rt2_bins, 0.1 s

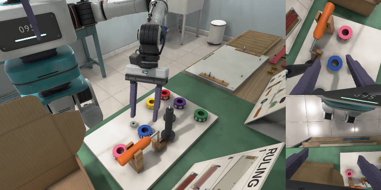R 301 -49 380, 0 0 -100, 0 100 0, 128. L 526 222 119, 25 -30 -92, -77 -63 -1, 66. Base. Camera 889 10 549, -67 39 -63, 54 84 -5

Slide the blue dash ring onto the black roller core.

0 128 128 128 128 128 128 0 128 128 117 128 128 128 124 128 128 128
